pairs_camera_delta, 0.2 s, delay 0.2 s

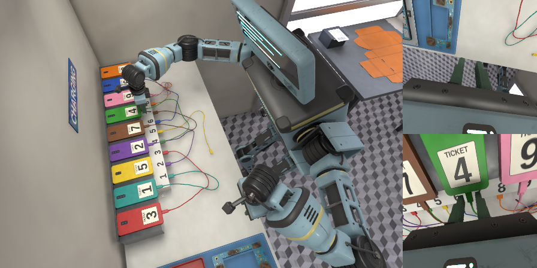R -275 -123 1133, 0 54 84, -28 -81 52, 23. L 144 233 756, -1 54 84, -27 -81 52, 23. Base. Camera 1857, 0 -53 -85

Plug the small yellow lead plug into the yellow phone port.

R: position x=+7 y=-11 z=-14 rotation rx=+0.1 ry=+0.2 rz=+0.1 | L: position x=+0 y=+0 z=+0 | base forward=+0 left=+0 turn_left=+0.0
